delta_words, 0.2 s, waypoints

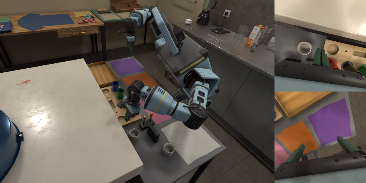R -21 597 1227, 0 100 0, -27 0 96, 110. L -7 706 591, -18 98 -10, -48 1 88, 3. Base. Camera 1604, 5 65 76, 100 -7 0

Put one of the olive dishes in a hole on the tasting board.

R right 0 L right 3 near 4 tipaway 0 open 31 B500500500
